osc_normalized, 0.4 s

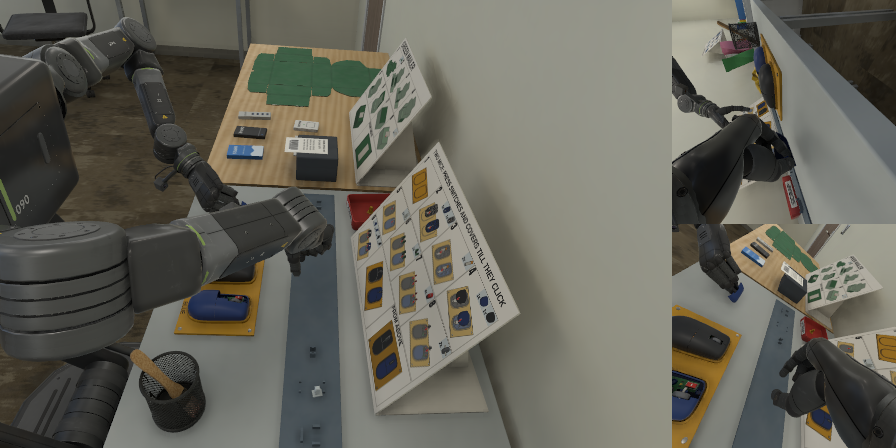R 512 -5 903, 0 1 -100, 21 98 1, 11, tips 15 28 124, 15 65 125, 6 44 75, -10 40 66, -21 39 60. L 365 228 828, 83 10 -56, -13 99 -2, 0, tips 16 -41 125, 16 -55 126, 7 -43 69, -10 -41 61, -21 -41 55. Base. Camera 525 -576 1493, 6 76 -65, 100 -2 7

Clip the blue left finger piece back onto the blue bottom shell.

[-0.002, 0.000, 0.001, 0.000, 0.000, 0.000, 0.77, 0.000, 0.000, 0.000, 0.000, 0.000, 0.000, 0.000, 0.000, 0.000, 0.000, 0.000, 0.000, 0.000, 0.000, 0.000, -0.004, 0.000, -0.022, 0.022, -0.257, -0.041, 1.00, 0.000, 0.000, 0.000, 0.000, 0.000, 0.000, 0.000, 0.000, 0.000, 0.000, 0.000, 0.000, 0.000, 0.000, 0.000, 0.000, 0.000, 0.000]
